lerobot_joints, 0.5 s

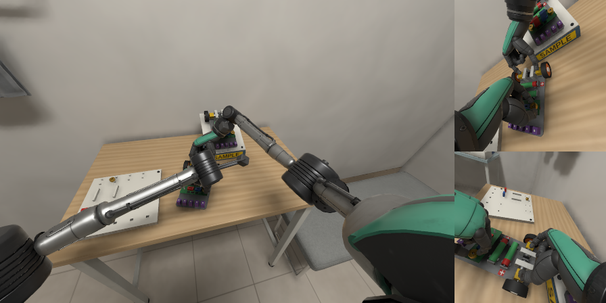R joints 60 24 -36 55 82 -83 -41, 582 -150 902, -29 17 -94, 51 86 0, 37, tips 16 11 124, 15 83 126, 6 43 75, -10 40 66, -21 39 59. L joints 69 5 -82 93 27 -91 82, 463 -122 901, 0 -1 -100, -100 1 0, 4, tips 15 -34 124, 16 -61 125, 6 -44 71, -10 -41 63, -21 -39 57. Torso joints 280. Base. Head -24 34. Camera 118 -37 1346, 70 -33 -63, -41 -91 3
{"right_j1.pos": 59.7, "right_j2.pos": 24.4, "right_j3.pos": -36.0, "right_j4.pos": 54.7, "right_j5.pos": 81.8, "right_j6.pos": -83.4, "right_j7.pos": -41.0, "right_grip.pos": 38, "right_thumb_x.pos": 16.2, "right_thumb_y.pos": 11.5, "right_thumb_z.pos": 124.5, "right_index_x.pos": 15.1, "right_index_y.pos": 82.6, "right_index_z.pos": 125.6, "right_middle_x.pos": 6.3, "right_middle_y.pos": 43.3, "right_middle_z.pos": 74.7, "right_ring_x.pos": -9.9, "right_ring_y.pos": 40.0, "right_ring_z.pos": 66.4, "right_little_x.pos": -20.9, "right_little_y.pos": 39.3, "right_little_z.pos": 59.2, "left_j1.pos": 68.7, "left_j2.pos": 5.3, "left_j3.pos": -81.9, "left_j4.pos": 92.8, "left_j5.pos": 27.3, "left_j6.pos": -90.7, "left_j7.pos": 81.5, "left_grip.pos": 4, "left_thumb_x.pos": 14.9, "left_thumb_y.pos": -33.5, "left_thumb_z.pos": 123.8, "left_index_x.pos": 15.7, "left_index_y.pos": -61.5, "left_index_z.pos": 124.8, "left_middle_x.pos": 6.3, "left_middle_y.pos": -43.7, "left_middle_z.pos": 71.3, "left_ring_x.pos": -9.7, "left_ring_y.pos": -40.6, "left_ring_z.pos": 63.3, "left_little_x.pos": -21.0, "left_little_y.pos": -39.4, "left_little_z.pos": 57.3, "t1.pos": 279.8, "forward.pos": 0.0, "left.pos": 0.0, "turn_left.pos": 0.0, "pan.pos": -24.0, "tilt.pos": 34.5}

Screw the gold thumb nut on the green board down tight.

{"right_j1.pos": 59.0, "right_j2.pos": 24.3, "right_j3.pos": -35.8, "right_j4.pos": 54.0, "right_j5.pos": 82.1, "right_j6.pos": -82.7, "right_j7.pos": -42.2, "right_grip.pos": 36, "right_thumb_x.pos": 12.0, "right_thumb_y.pos": 14.1, "right_thumb_z.pos": 124.3, "right_index_x.pos": 15.1, "right_index_y.pos": 82.1, "right_index_z.pos": 126.0, "right_middle_x.pos": 6.3, "right_middle_y.pos": 43.3, "right_middle_z.pos": 74.8, "right_ring_x.pos": -10.1, "right_ring_y.pos": 41.0, "right_ring_z.pos": 66.0, "right_little_x.pos": -20.6, "right_little_y.pos": 39.3, "right_little_z.pos": 59.0, "left_j1.pos": 72.2, "left_j2.pos": 17.2, "left_j3.pos": -82.2, "left_j4.pos": 94.7, "left_j5.pos": 51.0, "left_j6.pos": -59.3, "left_j7.pos": 30.5, "left_grip.pos": 0, "left_thumb_x.pos": 16.6, "left_thumb_y.pos": -44.8, "left_thumb_z.pos": 120.3, "left_index_x.pos": 17.7, "left_index_y.pos": -49.4, "left_index_z.pos": 121.3, "left_middle_x.pos": 6.4, "left_middle_y.pos": -43.8, "left_middle_z.pos": 65.8, "left_ring_x.pos": -9.6, "left_ring_y.pos": -40.4, "left_ring_z.pos": 58.9, "left_little_x.pos": -20.7, "left_little_y.pos": -39.6, "left_little_z.pos": 53.3, "t1.pos": 279.3, "forward.pos": -0.1, "left.pos": 0.2, "turn_left.pos": 0.0, "pan.pos": -23.9, "tilt.pos": 34.5}
